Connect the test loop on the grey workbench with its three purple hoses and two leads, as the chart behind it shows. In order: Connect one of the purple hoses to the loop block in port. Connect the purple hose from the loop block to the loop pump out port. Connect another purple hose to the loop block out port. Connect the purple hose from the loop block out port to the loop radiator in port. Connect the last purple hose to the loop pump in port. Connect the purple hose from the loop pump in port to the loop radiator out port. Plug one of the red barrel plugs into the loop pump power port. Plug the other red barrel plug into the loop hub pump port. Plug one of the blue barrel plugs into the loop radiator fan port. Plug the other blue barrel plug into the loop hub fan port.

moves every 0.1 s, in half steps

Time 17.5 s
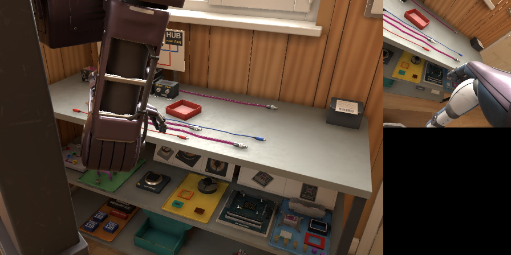C529 R469611443500600500575500566081t513490603i518589604m503590605r489590602l476588586e469569361

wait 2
Ri501500500r500491501l500498501
Rm501500500r500464495l502480506
Ri502500500m502500500r502446473l505455497
Rr502456456l506448473
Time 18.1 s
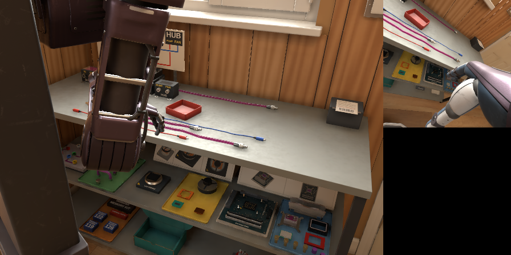C529 R469611443500600500575500566081t513490603i519589604m504590605r489554596l478566591e469569361

Rl504466460
hold
Rl500500488
Rr500500498l501500497
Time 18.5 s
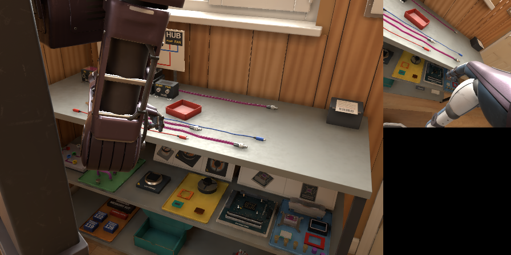C529 R469611443500600500575500566081t513489603i520589604m505590605r491533559l482532553e469569361

Rr500500498l501500498 E491500
E469500
Rr500500498l500500499 E437500
Rl500501499 E404500
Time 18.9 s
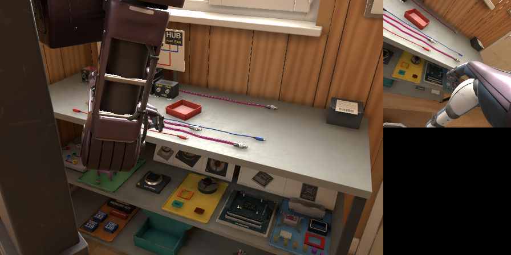C529 R469611443500600500575500566081t513489603i520589604m505590605r491533557l482532551e469569361

E376501
E357501
Rr500501499 E350501
E356500
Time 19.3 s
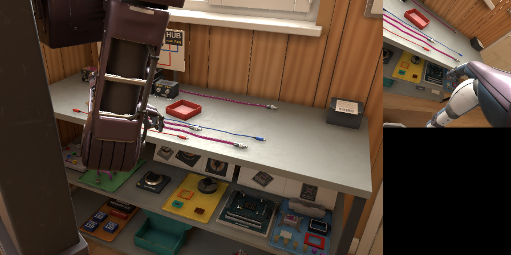C529 R469611443500600500575500566081t513489603i520589604m505590605r491533556l482533550e469569361

E375500
E405500
E442500
hold
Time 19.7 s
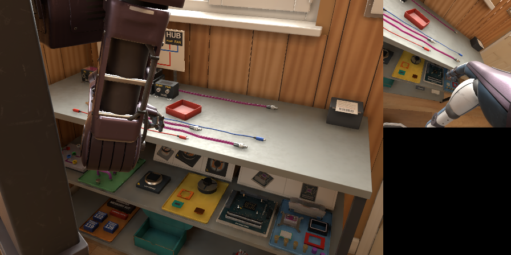C529 R469611443500600500575500566081t513489603i520589604m505590605r491534556l482533550e469569361

hold
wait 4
R500500502
R503500505500498498500
R512496512503490490500
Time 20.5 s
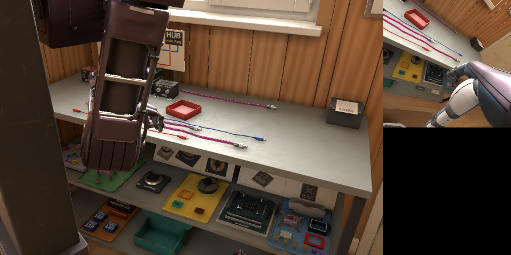C529 R469611443500600500575500566081t513489603i520589604m505590605r491534556l482533550e469569361

R527488522509480481500
R543480536515468468500
R556470546518458456500e560510502
R565458556518446442500e574510504
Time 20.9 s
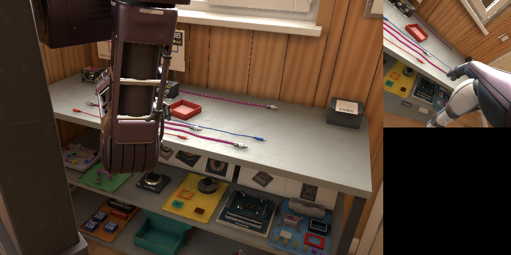C529 R476608448516598508562483577081t513489603i520589604m505590605r491534556l482533550e478571362

R568444562520436428500e592506507
R568432566520428414500e610500509
R562424561518424400500e622490509
R555418556516418383500e634478509
